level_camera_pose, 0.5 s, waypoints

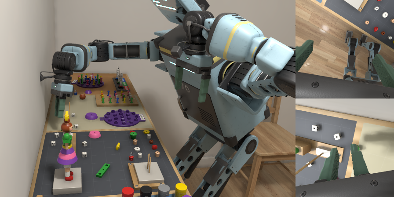R -310 496 1077, -4 96 -29, -57 22 79, 23. L 153 295 876, 0 100 0, -50 0 86, 110. Base. Camera 576, 3 35 94, 100 -8 0
R423624519496596471443522579023 L538574469500600500450500586110 B500500500

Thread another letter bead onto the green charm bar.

R423627514498595470438523575023
